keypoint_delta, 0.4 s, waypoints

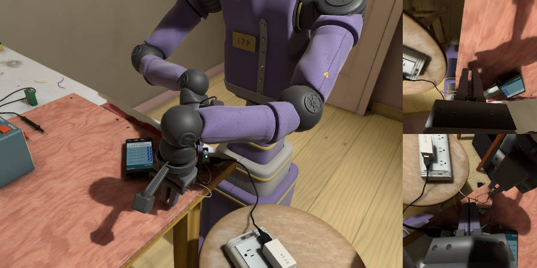R 1 431 503, 4 68 -74, -85 -37 -38, 2. L -45 448 432, -13 98 12, -82 -18 54, 7. Camera 477, 2 57 82, 100 -3 0

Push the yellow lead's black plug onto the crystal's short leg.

R500500500496498498504502502 L513503485477489518491496529
